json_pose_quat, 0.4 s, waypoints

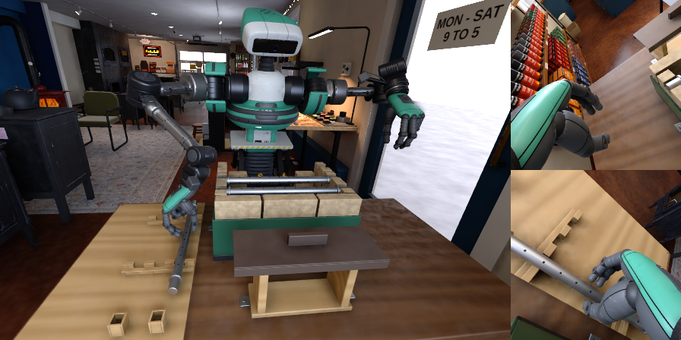R 508 -275 39, 0 25 -97, 1 -97 -25, 30, tips 15 25 125, 24 69 125, 7 69 125, -10 41 66, -22 40 59. L 456 325 287, 0 -1 -100, -100 -4 0, 38, tips 15 -20 124, 24 -73 125, 7 -73 125, -10 -40 66, -22 -39 60. Base. Camera 1072 -157 455, -92 12 -38, 11 99 4
{"right": {"position": [0.508, -0.275, 0.039], "rotation": [0.124, -0.992, -0.006, -0.001], "gripper": 0.030, "thumb": [0.015, 0.025, 0.125], "index": [0.024, 0.069, 0.125], "middle": [0.007, 0.069, 0.125], "ring": [-0.010, 0.041, 0.066], "little": [-0.022, 0.040, 0.059]}, "left": {"position": [0.456, 0.325, 0.287], "rotation": [0.003, 0.721, -0.693, 0.001], "gripper": 0.038, "thumb": [0.015, -0.020, 0.124], "index": [0.024, -0.073, 0.125], "middle": [0.007, -0.073, 0.125], "ring": [-0.010, -0.040, 0.066], "little": [-0.022, -0.039, 0.060]}, "base": [0.000, 0.000, 0.000]}

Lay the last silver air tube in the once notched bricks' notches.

{"right": {"position": [0.508, -0.275, 0.019], "rotation": [0.124, -0.992, -0.006, -0.002], "gripper": 0.026, "thumb": [0.015, 0.026, 0.125], "index": [0.024, 0.068, 0.125], "middle": [0.006, 0.067, 0.125], "ring": [-0.010, 0.040, 0.066], "little": [-0.021, 0.040, 0.059]}, "left": {"little": [-0.021, -0.039, 0.060]}, "base": [0.000, 0.000, -0.001]}
